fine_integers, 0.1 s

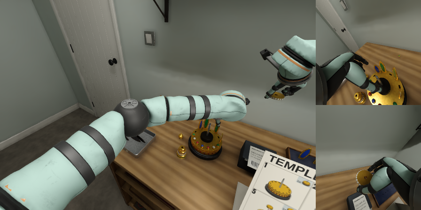R 617 -266 340, 35 13 -93, 34 -94 0, 30, tips 13 9 105, 13 67 106, 5 36 56. L 612 -75 195, 25 -24 -94, -67 -74 1, 48, tips 13 2 105, 13 -81 105, 5 -37 62. Base. Head 15 31. Camera 132 20 599, 78 22 -59, 26 -97 -3
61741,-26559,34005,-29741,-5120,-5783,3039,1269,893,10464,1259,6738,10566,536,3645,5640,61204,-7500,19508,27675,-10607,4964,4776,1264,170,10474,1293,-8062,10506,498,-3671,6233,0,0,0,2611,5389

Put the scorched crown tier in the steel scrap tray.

61651,-26450,34059,-29753,-5113,-5797,1548,1287,1368,10446,1294,6231,10545,534,3646,5630,61550,-8398,19382,27978,-9966,5355,4775,1261,172,10475,1289,-8033,10536,508,-3690,6295,-6,7,-1,2611,5389
